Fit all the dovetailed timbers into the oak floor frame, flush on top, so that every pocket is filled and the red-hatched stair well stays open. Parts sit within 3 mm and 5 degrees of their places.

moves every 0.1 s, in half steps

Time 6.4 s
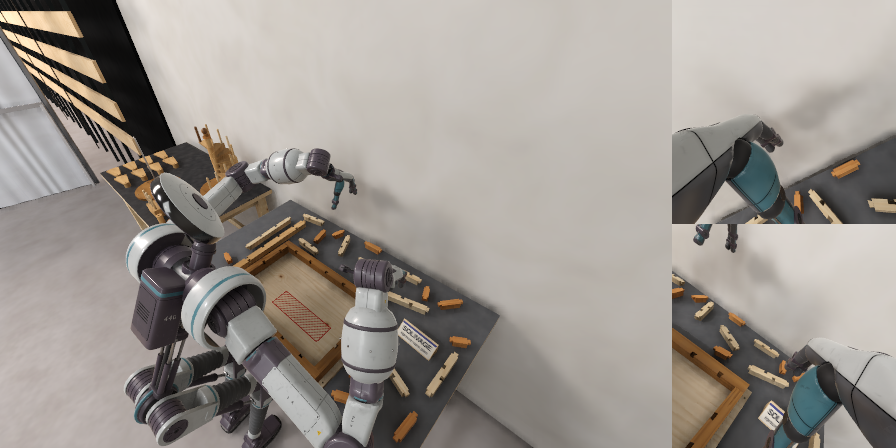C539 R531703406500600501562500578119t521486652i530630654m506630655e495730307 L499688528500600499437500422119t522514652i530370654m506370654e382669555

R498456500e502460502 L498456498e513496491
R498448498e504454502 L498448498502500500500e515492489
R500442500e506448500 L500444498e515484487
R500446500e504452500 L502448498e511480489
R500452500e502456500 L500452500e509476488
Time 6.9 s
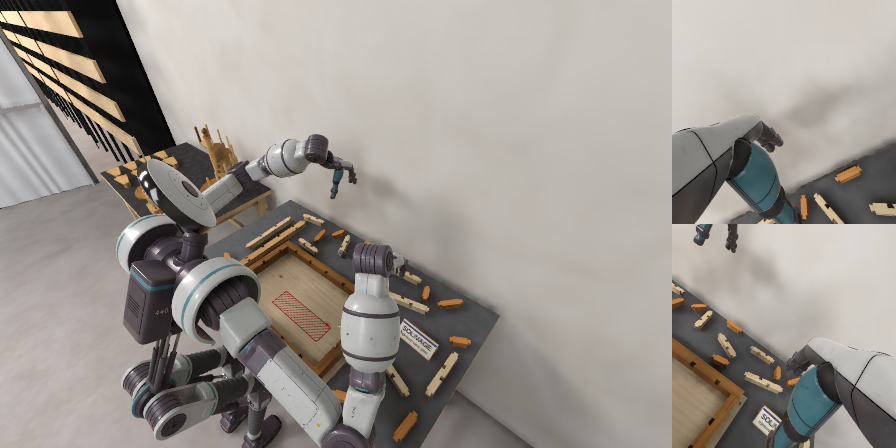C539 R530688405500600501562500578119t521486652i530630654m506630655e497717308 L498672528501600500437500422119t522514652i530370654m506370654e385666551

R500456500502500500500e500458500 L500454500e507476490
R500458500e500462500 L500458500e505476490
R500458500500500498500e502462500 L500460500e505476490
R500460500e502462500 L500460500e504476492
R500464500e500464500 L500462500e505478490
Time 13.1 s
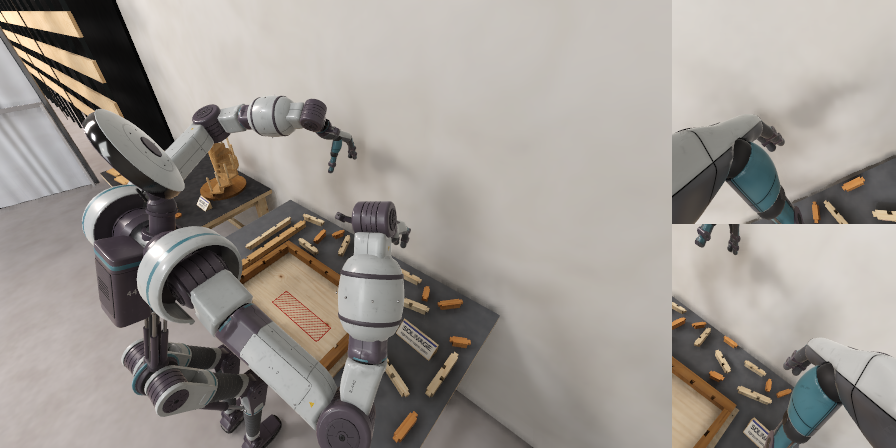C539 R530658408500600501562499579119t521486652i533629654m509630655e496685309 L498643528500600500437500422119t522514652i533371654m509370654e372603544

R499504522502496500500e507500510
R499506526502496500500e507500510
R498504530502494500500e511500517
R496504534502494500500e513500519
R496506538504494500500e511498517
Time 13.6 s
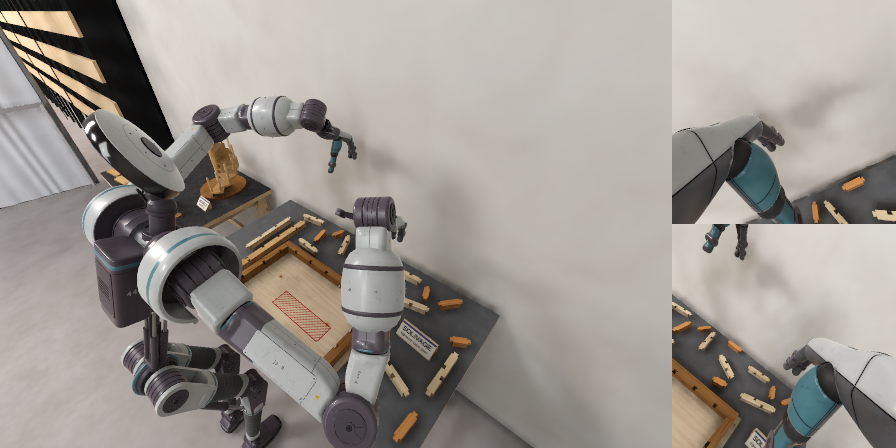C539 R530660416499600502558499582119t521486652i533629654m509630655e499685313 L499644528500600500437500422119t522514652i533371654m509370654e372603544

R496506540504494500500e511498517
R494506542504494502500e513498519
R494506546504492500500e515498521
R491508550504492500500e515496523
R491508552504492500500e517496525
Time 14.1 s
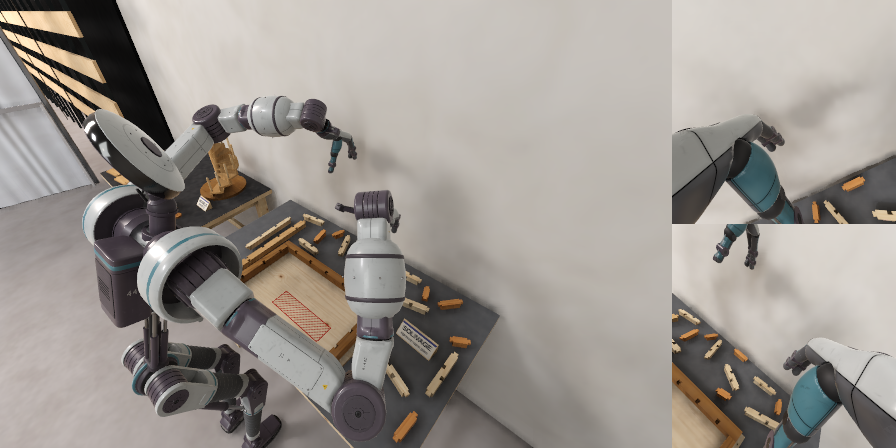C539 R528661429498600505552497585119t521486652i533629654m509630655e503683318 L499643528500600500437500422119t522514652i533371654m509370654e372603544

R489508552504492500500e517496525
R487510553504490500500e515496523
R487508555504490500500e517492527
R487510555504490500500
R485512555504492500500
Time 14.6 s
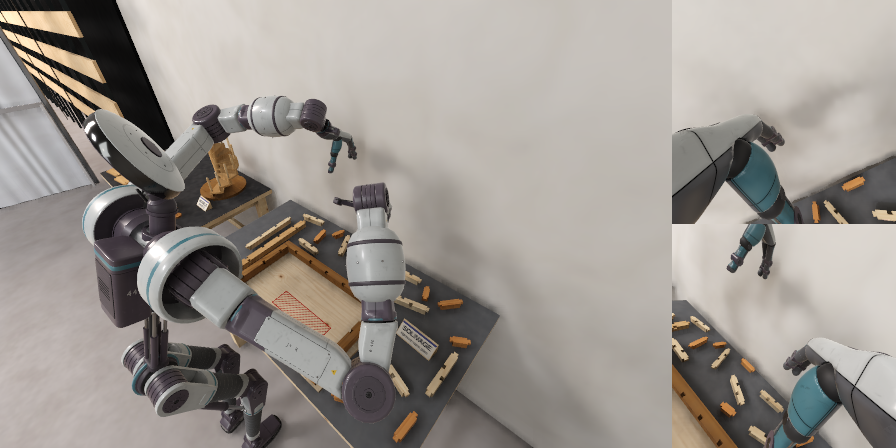C539 R525664443498600506544496589119t521486652i533629654m509630655e508679324 L498644528500600500437500422119t522514652i533371654m509370654e372603544

R483512555504492500500e515488523
R481512555502490500500e517482523
R481514553502490500500e517482525
R481516553502492500500e517482523
R483516551502492500500e515480519
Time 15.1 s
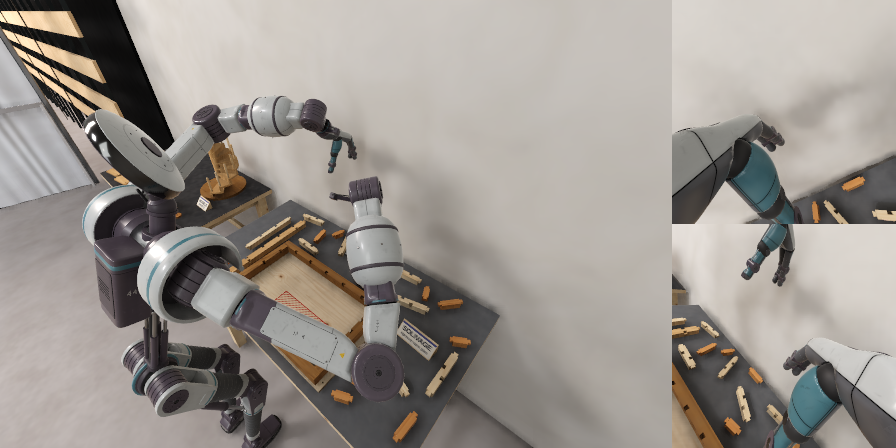C539 R520668458497600506537495593119t521486652i533629654m509630655e514675332 L498644528500600500437500422119t522514652i533371654m509370654e372603544

R483516549502492500500e515476519
R484518547502492500500e513474515
R484520543502494498500e511474513
R484520539502494498500e511472511
R484522537502494500500e511472511
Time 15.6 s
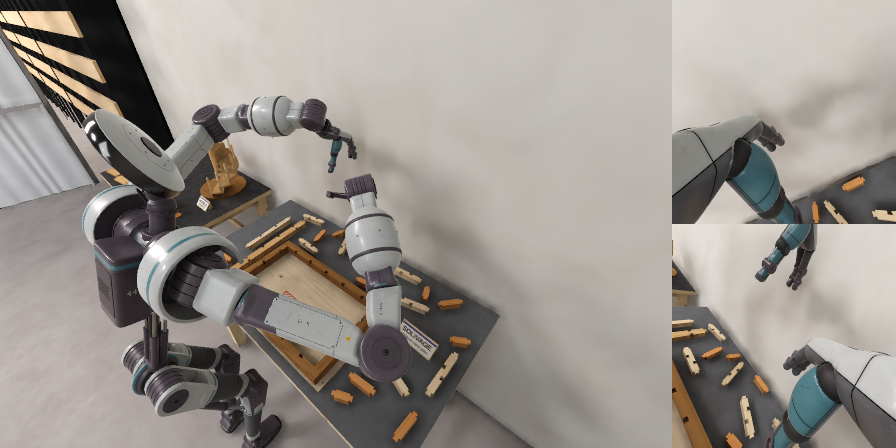C539 R515673470498600506531495595119t521486652i533629654m509630655e517668337 L498644528500600499437500422119t522514652i533371654m509370654e372603544

R486524535500494500500e511472511 L500500500
R490522532500494500500e510470509
R491524528500496500500e508470506
R493526524500496500500e508470504
R495526520500496498500e506470504
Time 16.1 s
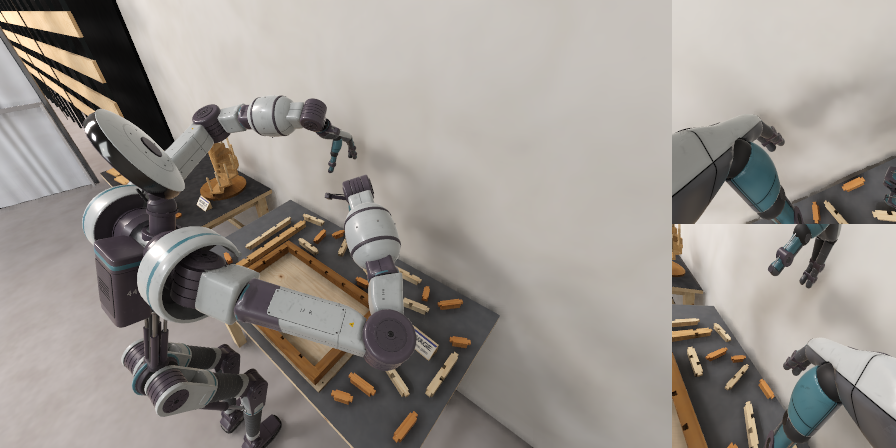C539 R513680478498600505527496596119t521486652i533629654m509630655e520660341 L498644528500600500437500422119t522514652i533371654m509370654e372603544

R497526518e506472502
R497524516500498500500e506470502
R499528512498498500500e504474502
R501524510e502474500
R504524508500498498500e502472498
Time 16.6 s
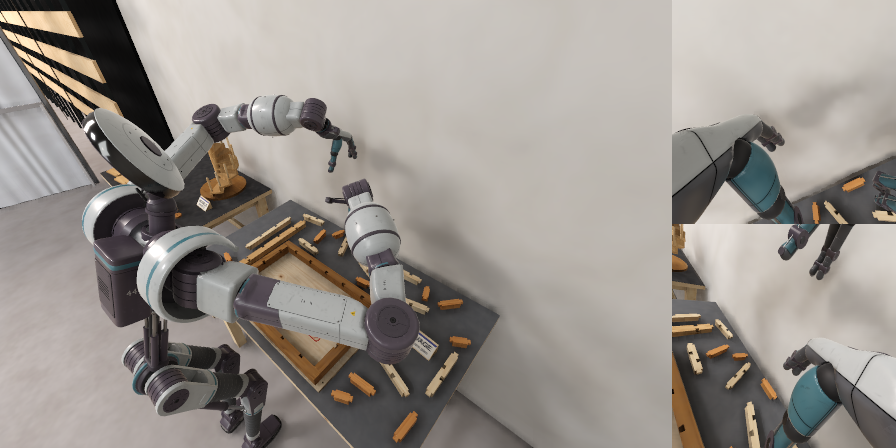C539 R513686481499600503525497597119t521486652i533629654m509630655e522652342 L499643528500600500437500422119t522514652i533371654m509370654e372602544

R504528504e502476498
R506524502498500500500e502476498
R506524500e502476498
R508522498e500478496
R508522496498500500500e500482496
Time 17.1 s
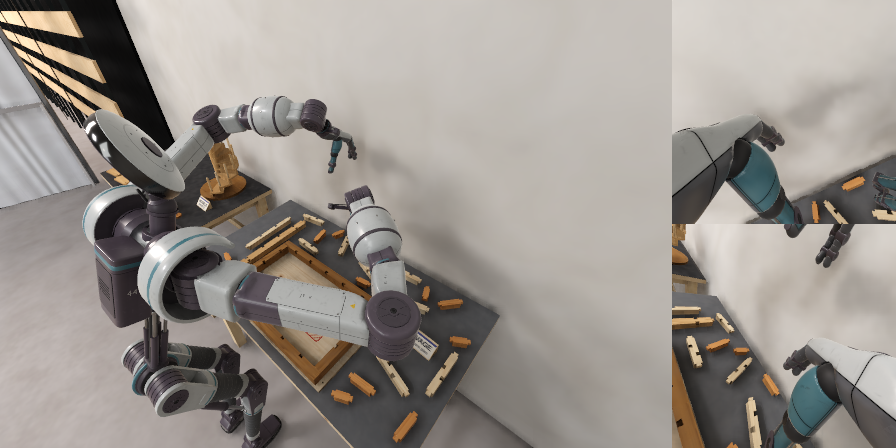C539 R515694482499600502525498597119t521486652i533629654m509630655e522646342 L499644528500600499437500422119t522514652i533371654m509370654e372603544

R508518496e500482500
R508520496e500484498
R508518496500502498500e498484494
R508516494e498484496
R506514494498502500500e500486498
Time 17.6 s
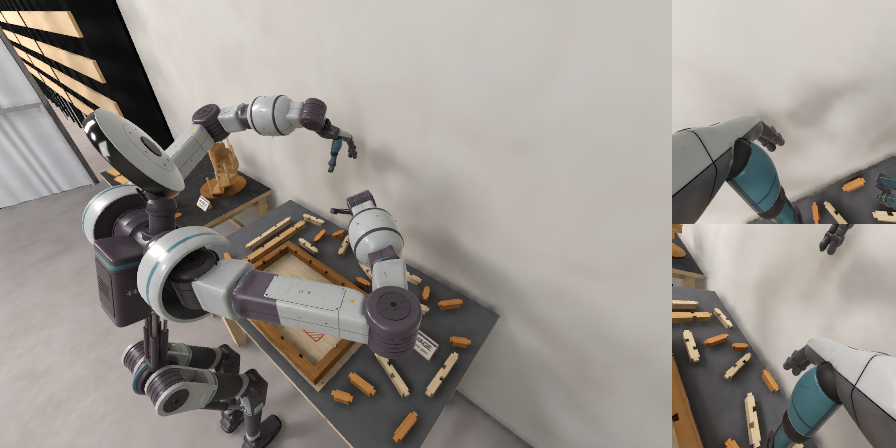C539 R517699480500600501526499597119t521486652i533629654m509630655e522641341 L499643528500600500437500422119t522514652i533371654m509370654e372602544

R506516494e500492498
R508508496e498490494
R506510494e498490496
R504510496e500494498
R504506498e500496500
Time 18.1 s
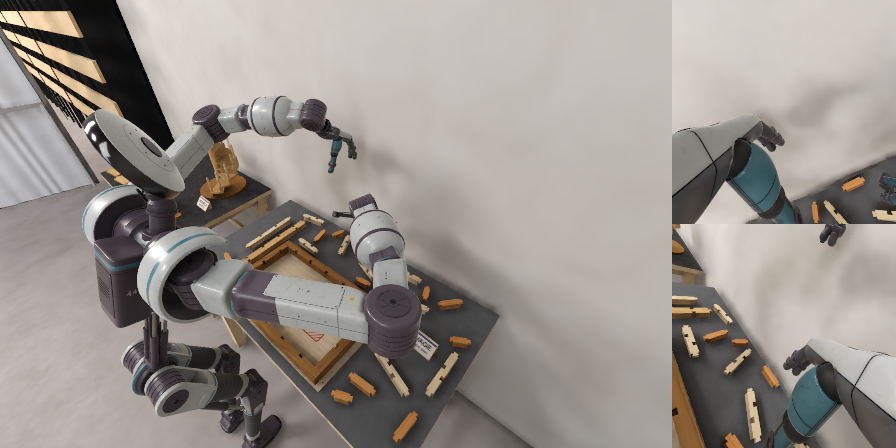C539 R519702479500600500526500597119t521486652i533629654m509630655e522639340 L499644528500600500437500422119t522514652i533371654m509370654e372603544

R504504498500502500500e500496500
R502502498
R500502498
hold
hold
hold
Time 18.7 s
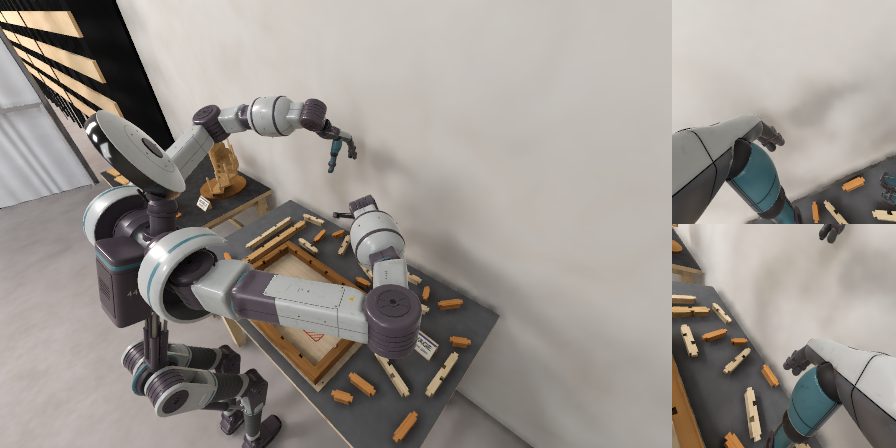C539 R519702479500600500527500596119t521486652i533629654m509630655e522639340 L498643528500600500437500422119t522514652i533371654m509370654e372603544

hold
B498497499
B494492498
B491487498
B488482497
B485478495
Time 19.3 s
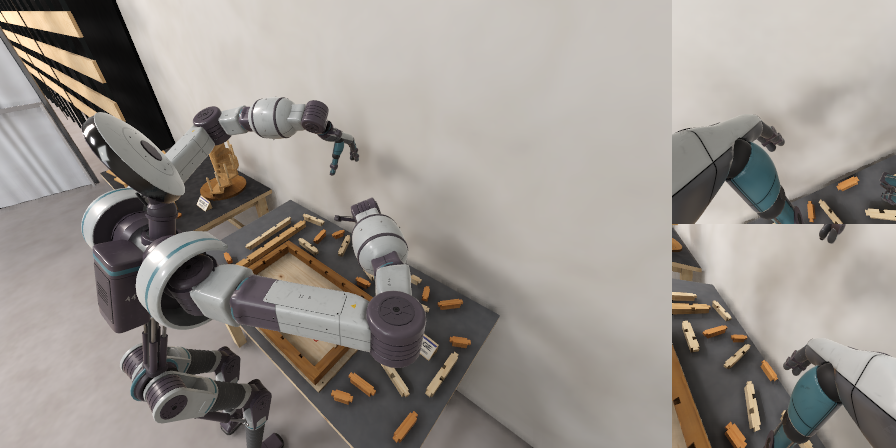C539 R521702472500600500528500596119t521486652i533629654m509630655e523639333 L501643522500600499437500422119t522514652i533371654m509370654e375603538

B483475494
B481472494
B479468494
B477466494
B475465493
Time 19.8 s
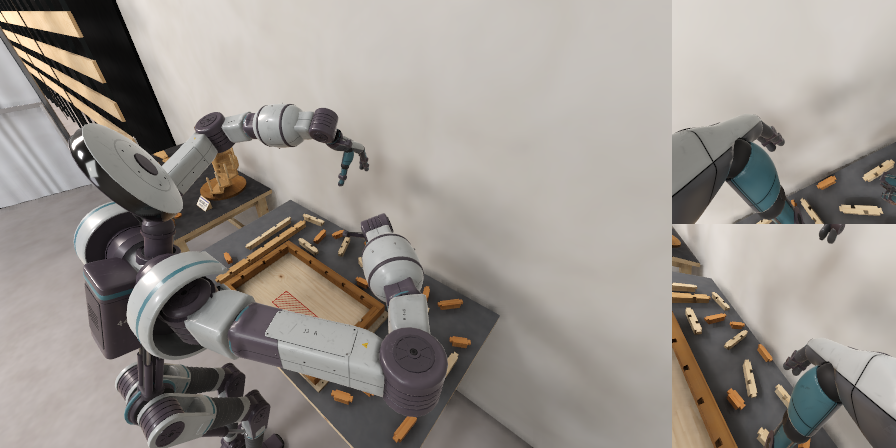C539 R529702450500600500530500595119t521486652i533629654m509630655e528639310 L510644500500600499435500424119t522514652i533371654m509370654e384603519

B474464492
B475463492
B475463493
B475464493
B476465493
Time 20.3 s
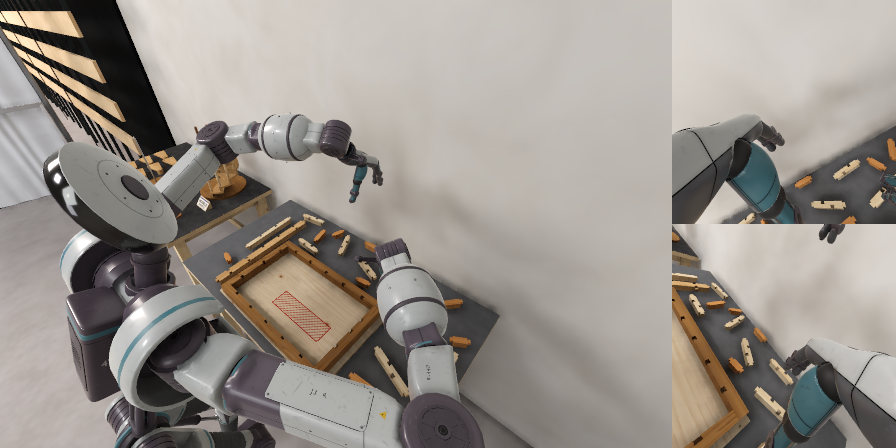C539 R537702422500600500533500595119t521486652i533629654m509630655e532639282 L520643472500600500433500426119t522514652i533371654m509370654e394603495

B477467493
B479469493
B481472494
B484476495
B486480496
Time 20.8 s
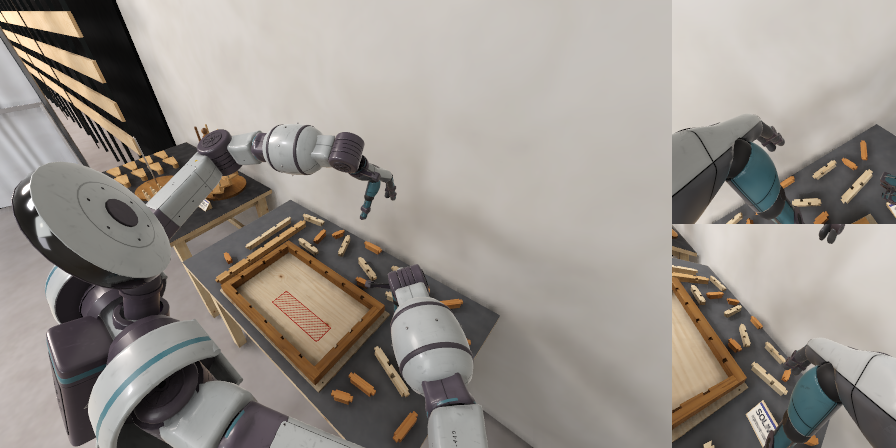C539 R543702398500600501535500594119t521486652i533629654m509630655e535639259 L527643448500600500431500427119t522514652i533371654m509370654e402603475

B489484497
B492488498
B495493498
hold
hold
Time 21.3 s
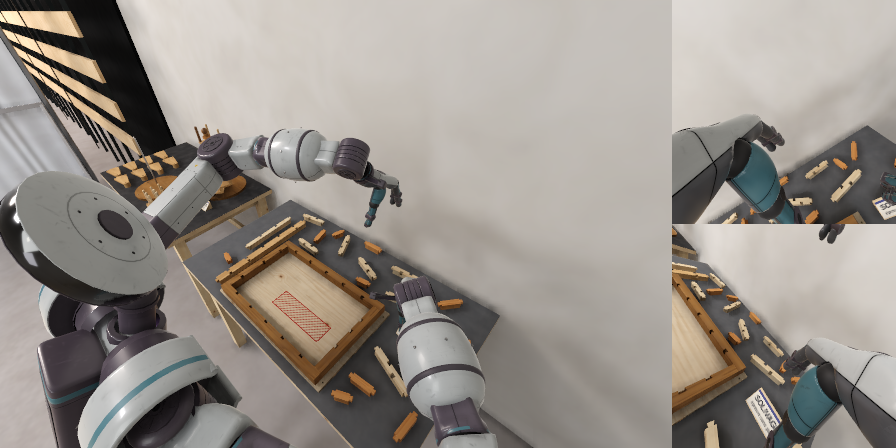C539 R545702390500600501536500593119t521486652i533629654m509630655e535639251 L529643440500600500431500428119t522514652i533371654m509370654e405603469

hold
hold
hold
hold
hold
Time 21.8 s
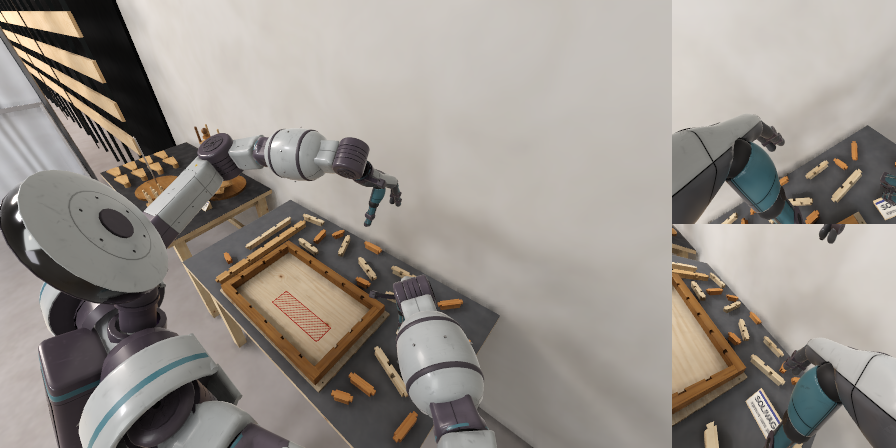C539 R545702391500600500536500593119t521486652i533629654m509630655e536639252 L529643441500600500431500428119t522514652i533371654m509370654e405603469

hold
hold
L490508507500504500500t500498501i500505501m500502500
L477518515500508500500t500495501i500508501m500506500
L456534528500514500500t500492501i500510500m500509500
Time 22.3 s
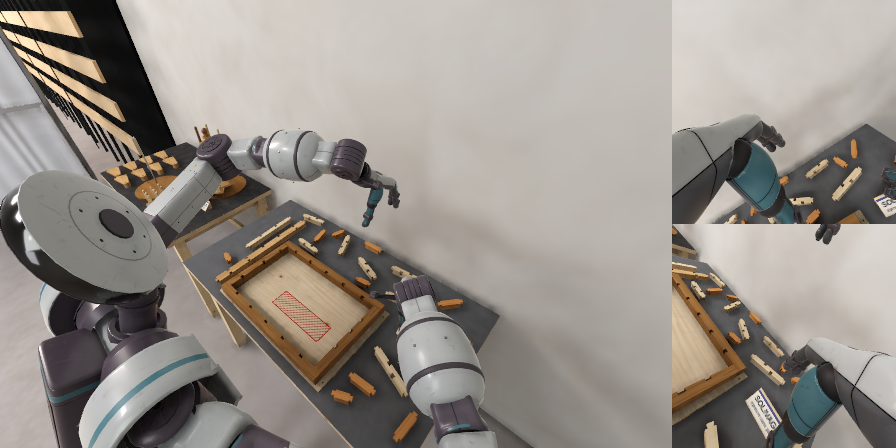C539 R545702390500600500536500593119t521486652i533629654m509630655e536639252 L527645443500600500429500430118t522512652i533376655m509372654e402605471

L440548541500520500500t500490501i500510500m500510500
L427558550498522500500t500489501i500510500m500510500e407540551
L423562552498524500500i500510500m500510500
L421562550498526500500i500510500m500511500
L423562548498526502500t499498498i500510500m500511500
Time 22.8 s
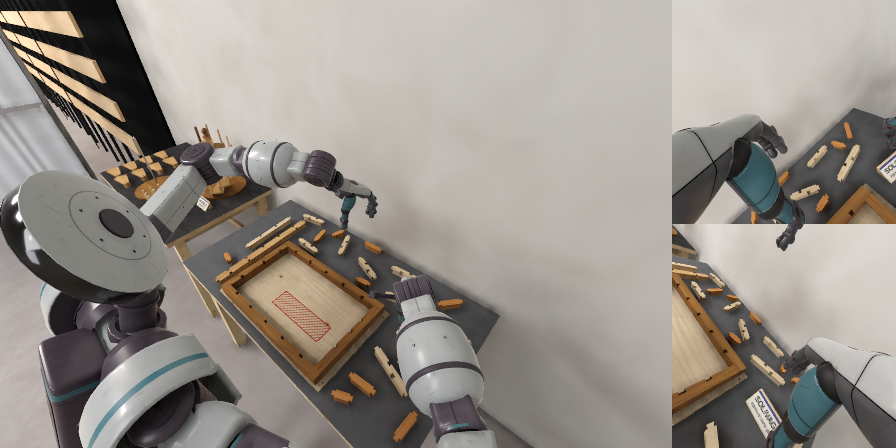C539 R545702391500600500536500593119t521486652i533629654m509630655e536639251 L508660455500600500415500447087t522498654i533393655m509389654e378617484

L425560548498524502500t500495499i500511500m500511500e400546529
L425562550498524500500t500491499i500511500m500511500e397542523
L423562550500526500500t500490500i500505500m500511500e399542517
L421564550500526502500t500489500i500504500m500505500e403544511
L423562550498524502500t500489500m500504500e408540505
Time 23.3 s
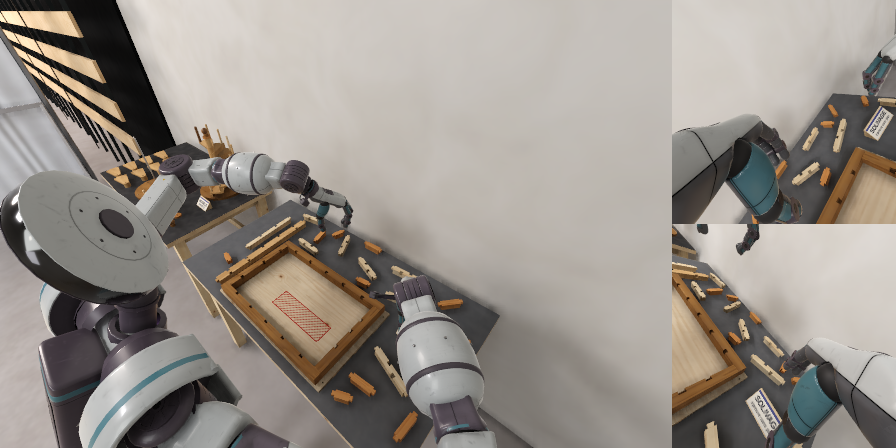C539 R545702391500600500536500593119t521486652i533629654m509630655e535639251 L488677468500600501405500469060t522486653i533405655m509406654e351629489

L423562550498524500500t500499500m500501500
L423562550498524500500t500493499i500506499m500506499
L423560550498524500500t500499500i501500500m500501500
L425560550498524502500t500495500m500499500e422528490
L423562550500524502500t500494500i500501500m500501500e429524486
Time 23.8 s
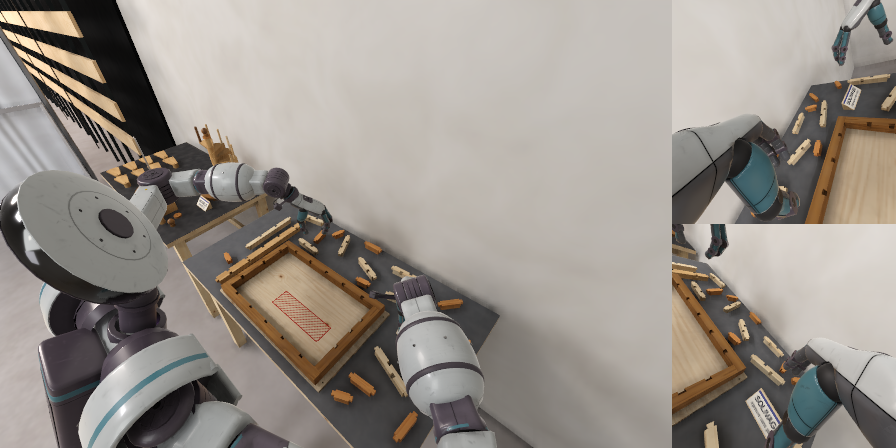C539 R545702391500600500536500593119t521486652i533629654m509630655e536639251 L469692481500600500401500489050t522479653i534409654m509409654e327639488

L425562550500526500500t500498500i500499500m500499500e431524484
L425562550498526500500
L423566550498524502500
L423560550500524500500
L423560550500526500500
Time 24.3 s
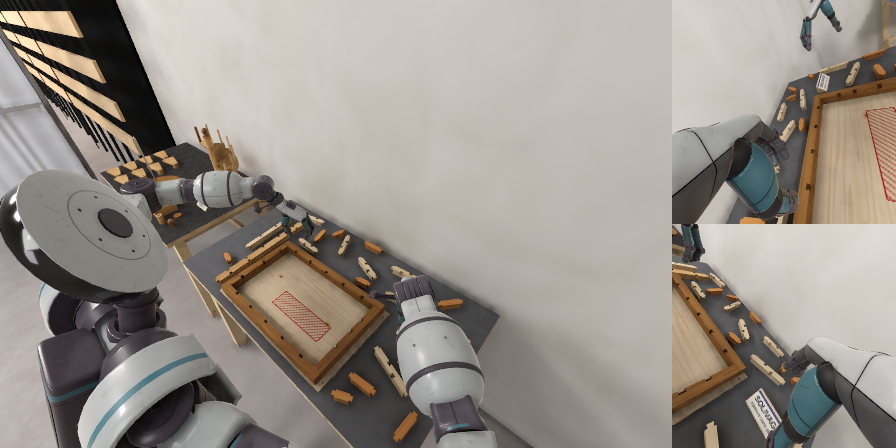C539 R545702391500600500536500593119t521486652i533629654m509630655e535638251 L446710496501600500401501515049t522476653i534407654m509407654e310646483

L423562550500526502500e463518486
L425562550500524502500e471512488
L425560550500524502500
L423560550500526502500
L423562550500526502500
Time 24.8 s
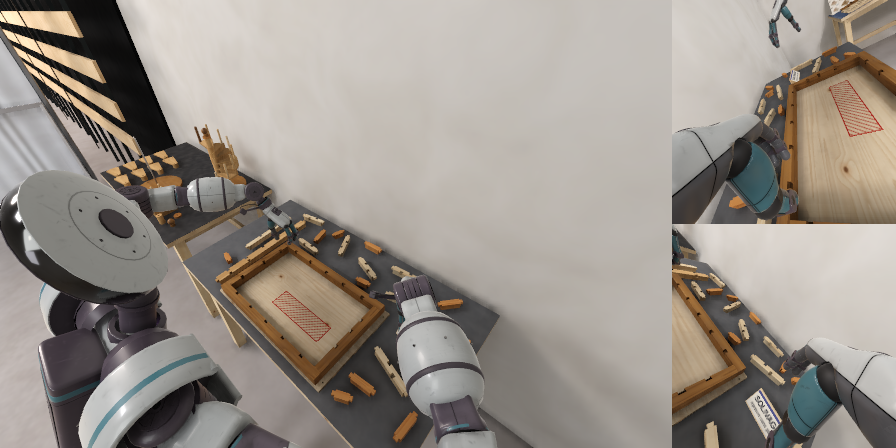C539 R545702391500600500536500593119t521486652i533629654m509630655e535639251 L425727509500600500408500538049t522476653i534407654m509407654e301651480

L425562550500524500500
L423560550500524502500e498512498
L419544554500526502500e498506498
L417528556500528502500e502508500
L423536548500526502500e508512502
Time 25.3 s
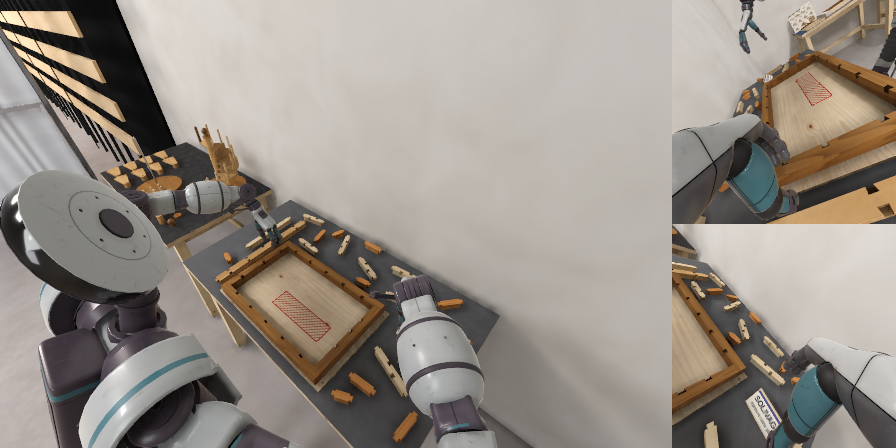C539 R545702391500600500536500593119t521486652i533629654m509630655e536639251 L404740524501600500420501560049t522476653i534407654m509407654e300655479

L440550539500520502500
L467550522500512502500
L492538508
L500518500
L500506498
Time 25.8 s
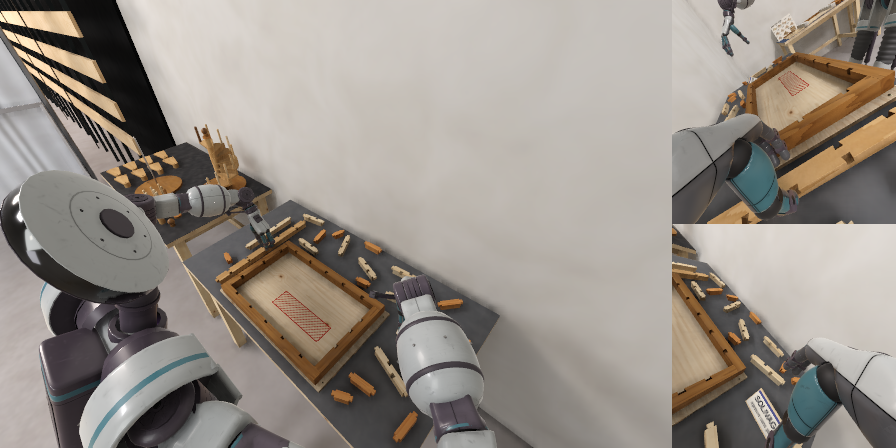C539 R545702391500600500536500593119t521486652i533629654m509630655e536639251 L395751529501600499426501567049t522477653i534407654m509407654e303659480

hold
L500500500
hold
hold
hold
hold
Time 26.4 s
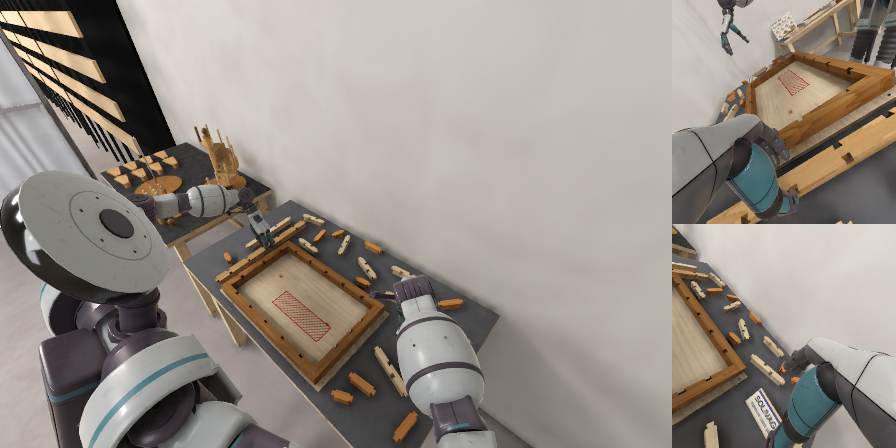C539 R545702391500600500536500593119t521486652i533629654m509630655e536639252 L395751529500600500426500567049t522477653i534407654m509407654e303659480

L498506504
L496514506
L498522504
L500526502
L500526500
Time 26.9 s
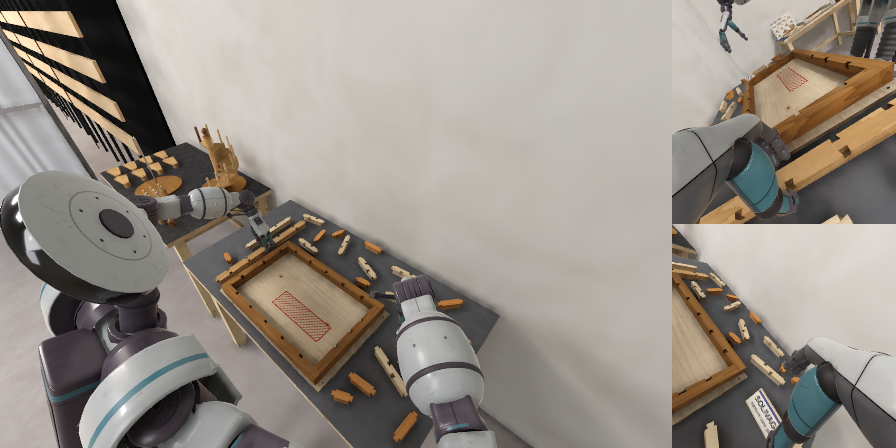C539 R545702391500600500536500593119t521486652i533629654m509630655e536639251 L395756530500600499426501567049t522477653i534407654m509407654e304661480

L498520500
L500512500
L500508500
hold
hold
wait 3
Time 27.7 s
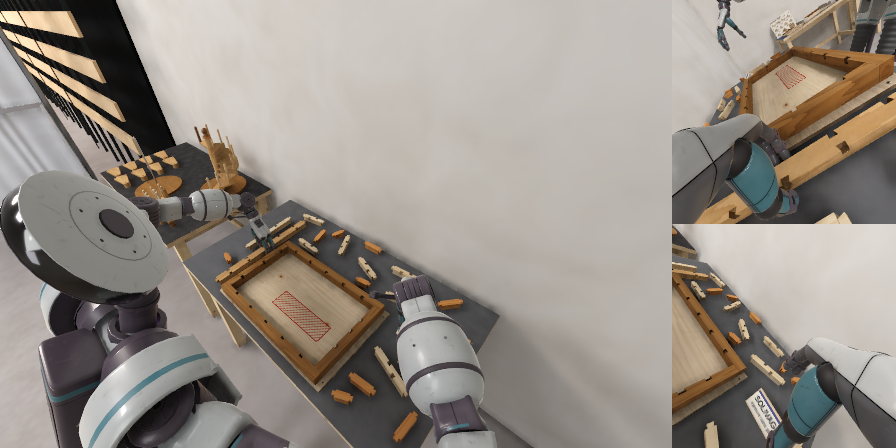C539 R545702391500600500536500593119t521486652i533629654m509630655e536639251 L395758530500600500426501567049t522477653i534407654m509407654e305662480

R504506496500496500500t500503501i500494501m500497500 Lt500497500i500503500m500503500
R510516493500488500500t500506501i500490501m500493500 Lt500494500i500507500m500507500
R519530485500478500500t500509501i500489500m500490500 Lt500491500i500510500m500509500
R527542477500470500500t500510501i500490500m500489500 Lt500490500i500511500m500510500
R533550474500466502500t500510500i500490500m500490500 Lt500490500i500503500m500503500
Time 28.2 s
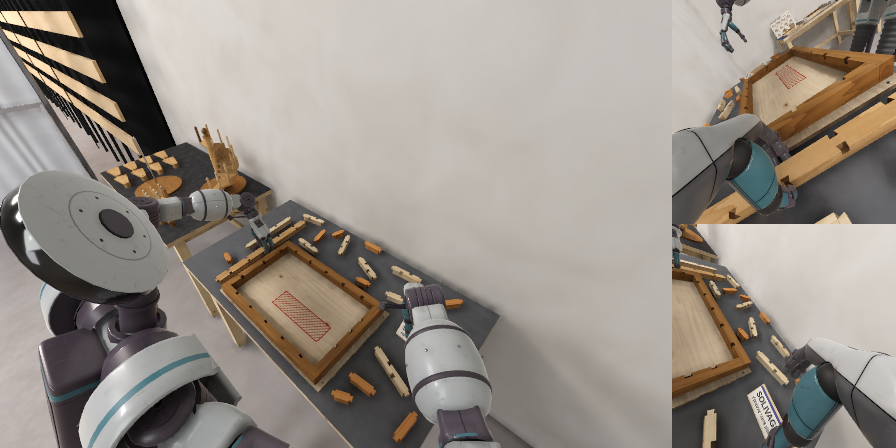C539 R549708387500600500521500598101t522496653i533616655m509620654e535640249 L395758530500600499426501567032t522468653i534416655m509416655e305662480

R536552472500464502500t500511500i500490500m500490500 Lt500499499i499501499m500501499
R534552472500462500500t500510500i500490500m500490500 Lt501490497i499505498m500504498
R533552474500462500500t500510500i500490500m500489500 Lt501482494i498511497m499510496
R535554474500462500500t500510500i500489500m500489500 Lt501480494m499510496
R536554472500462500500t500510500i500489500m500489500e507512518 Lt501479494i499513497m499512496
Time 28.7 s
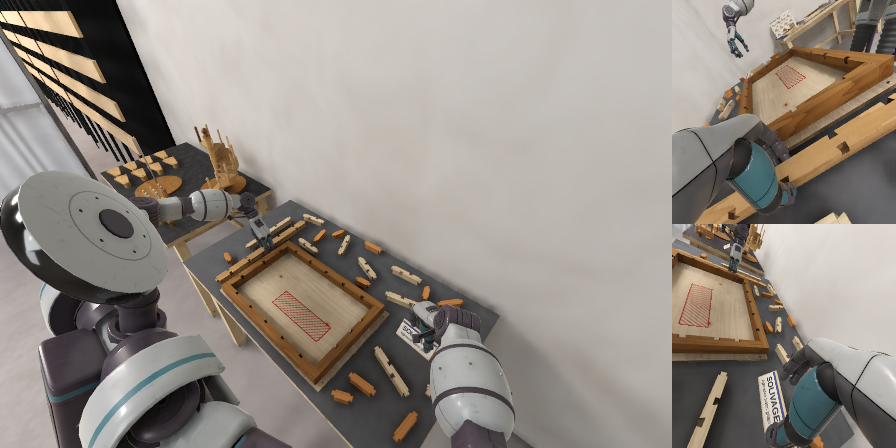C539 R558722380500600500486500599068t522512654i533599655m509603655e534645249 L395759530500600500426500567029t522466652i533417654m508416654e305662480

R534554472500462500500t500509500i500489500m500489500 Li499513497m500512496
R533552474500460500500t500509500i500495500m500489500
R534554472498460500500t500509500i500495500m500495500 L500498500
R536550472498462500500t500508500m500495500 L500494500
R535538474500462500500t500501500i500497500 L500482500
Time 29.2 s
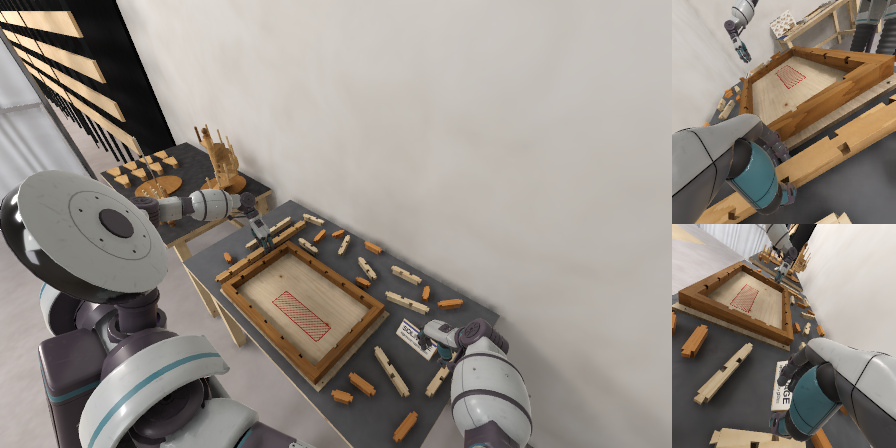C539 R568737372500600500451500587042t522526654i533588655m509589655e537650256 L395758530500600500426500567028t522466652i534418654m509417654e305662480

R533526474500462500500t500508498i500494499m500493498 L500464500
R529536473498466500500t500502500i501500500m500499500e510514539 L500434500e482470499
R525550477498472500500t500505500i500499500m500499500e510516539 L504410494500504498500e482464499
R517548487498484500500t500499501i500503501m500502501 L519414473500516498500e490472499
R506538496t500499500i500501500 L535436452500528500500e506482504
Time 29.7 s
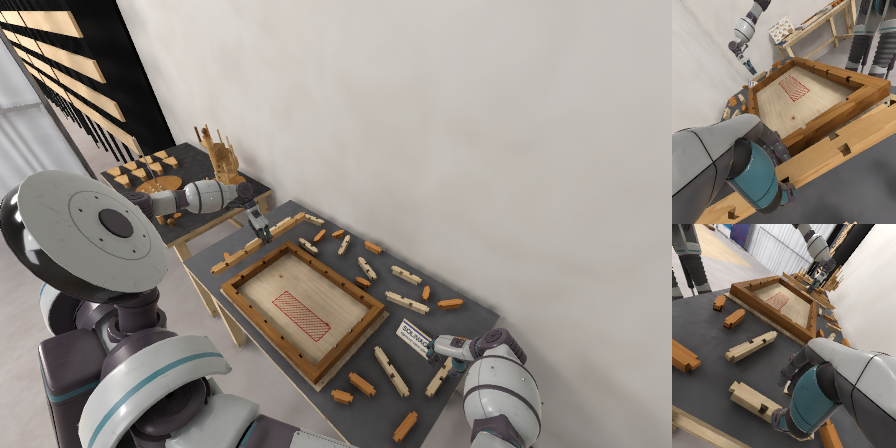C539 R575746367500600501429499571034t522531653i534585655m509585654e539655265 L395743529501600500428501569028t522466652i534418654m509418654e301655479

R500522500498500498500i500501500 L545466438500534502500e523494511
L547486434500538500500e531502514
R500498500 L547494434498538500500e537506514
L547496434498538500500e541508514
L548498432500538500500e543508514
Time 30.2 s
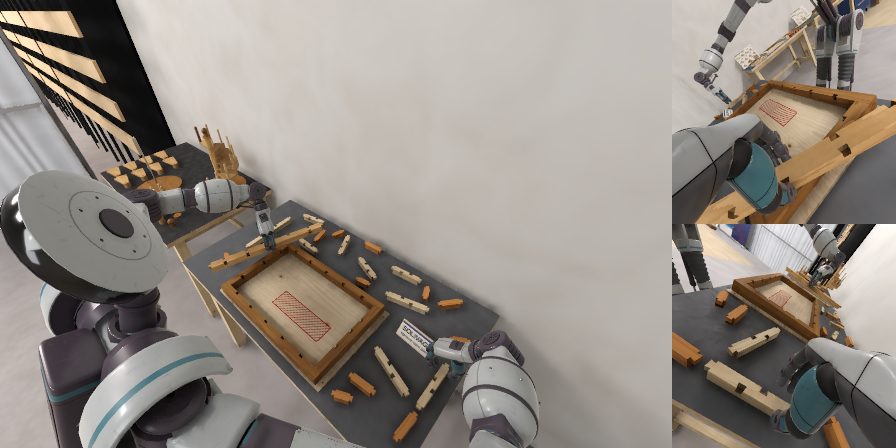C539 R575750366500600500429500570036t521529653i533586655m509586654e539656265 L409737511501600500457500590028t522466652i534418654m509418654e309655482

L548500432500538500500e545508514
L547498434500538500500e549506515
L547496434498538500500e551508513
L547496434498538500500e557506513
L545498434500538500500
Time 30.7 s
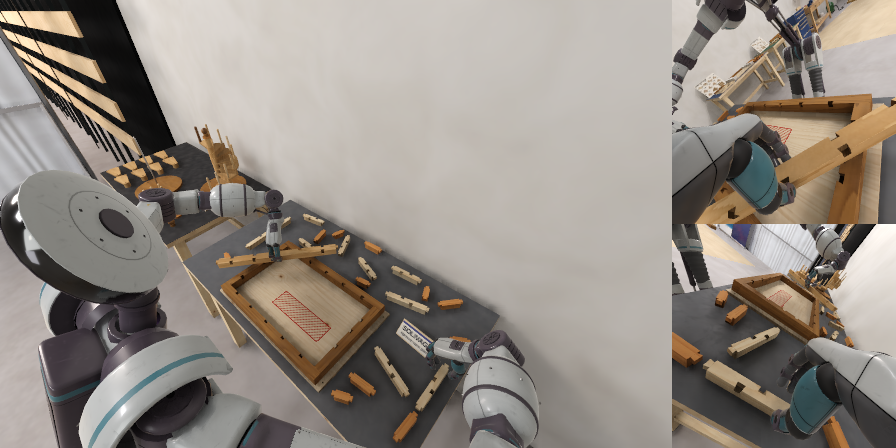C539 R575750366500600500429500570036t521529653i533586655m509586654e539656265 L421737492502600500492500600028t522466652i534418654m509418654e322657486

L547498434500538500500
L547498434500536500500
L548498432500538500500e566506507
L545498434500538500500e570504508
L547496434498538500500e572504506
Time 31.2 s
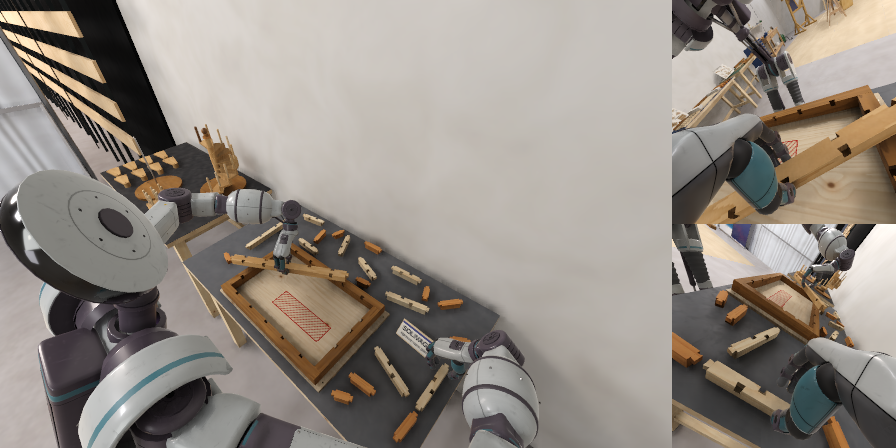C539 R575750367500600500429500570036t521529653i533586655m509586654e539656266 L434737475502600500528499596028t521466652i534418654m509417654e338660488

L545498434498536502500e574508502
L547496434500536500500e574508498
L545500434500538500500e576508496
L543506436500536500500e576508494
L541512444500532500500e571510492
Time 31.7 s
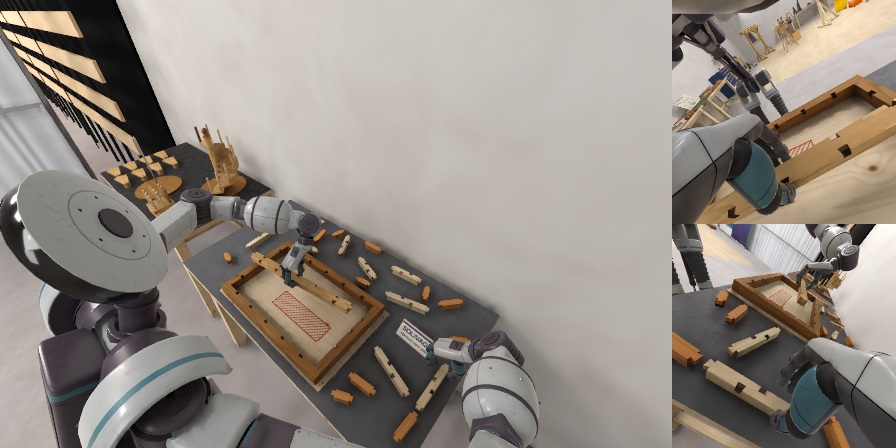C539 R575750366500600500429500570036t521529653i533586655m509586654e539656266 L445738458502600499557500582028t521466652i534418654m509418654e358662487

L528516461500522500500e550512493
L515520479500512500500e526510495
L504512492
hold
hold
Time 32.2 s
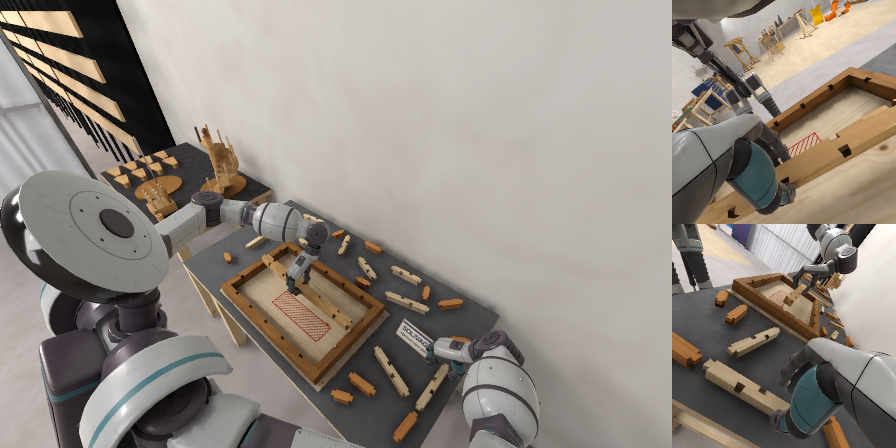C539 R575750367500600500429500570036t521529653i533586655m509586654e539656265 L451742451501600499568500573028t521466652i534418654m509418654e366664486

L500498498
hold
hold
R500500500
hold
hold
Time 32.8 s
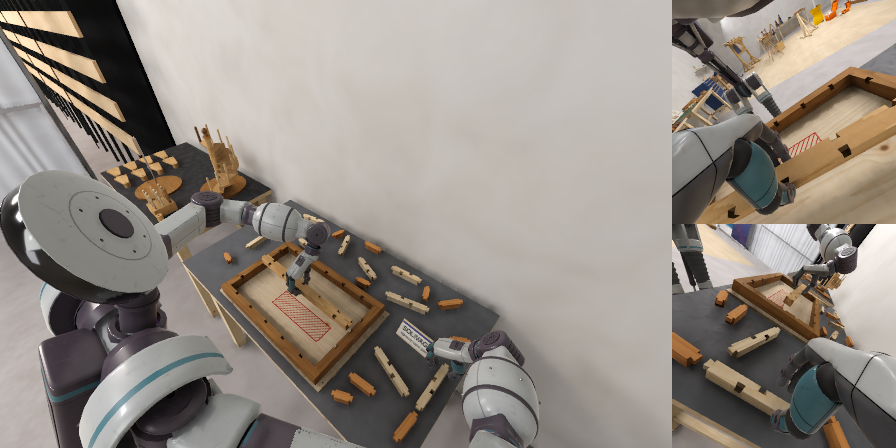C539 R575750366500600500429500570036t521529653i533586655m509586654e539656265 L451742451502600498568500573028t521466652i534418654m509418654e366664486

R500486500
R496474496
R481464481
R464468464
R454494456500498502500
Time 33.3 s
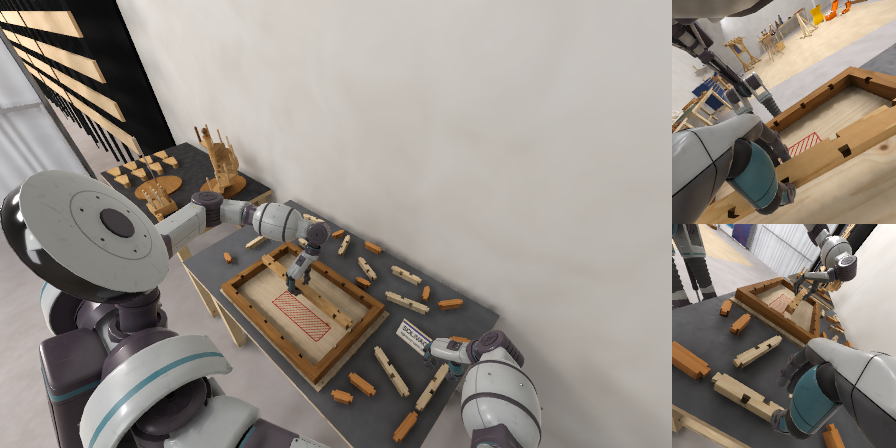C539 R570744362501600500429501570036t521529653i533586655m509586654e537653258 L451742451502600498568500573028t521466652i534418654m509418654e366664486

R456524456
R473538473e493502482 L500498500500502500500
R492532492
R500518502
hold
